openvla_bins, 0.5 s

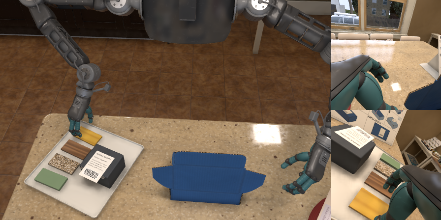R -319 67 1425, 2 68 73, -49 64 -59, 62, tips 15 8 124, 23 85 125, 6 85 125, -10 40 66. L 364 200 1085, -63 48 61, 9 -73 67, 63, tips 15 -8 124, 24 -85 125, 7 -86 125, -10 -40 66. Base. Camera 1150, -2 -68 -74

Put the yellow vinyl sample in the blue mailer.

131 143 144 128 128 128 164 128 128 128 128 128 128 128 128 128 128 128 128 128 128 128 128 128 128 167 128 128 128 128 128 128 128 128 128 128 128 128 128 128 128
